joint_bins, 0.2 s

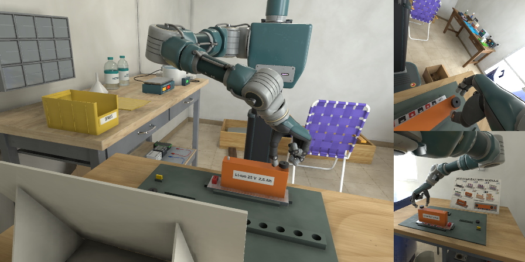R joints 90 24 -104 95 124 -58 -69, 431 77 942, 1 0 -100, -58 81 -1, 42, tips 15 18 125, 23 75 125, 6 75 125, -10 41 66, -21 39 59. Torso joints 721. Base. Camera 1102 28 1250, -90 -26 -35, -29 96 4

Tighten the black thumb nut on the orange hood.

121 104 136 96 135 69 57 111 128 128 128 128 128 128 128 128 128 128 128 128 128 128 128 129 128 128 128
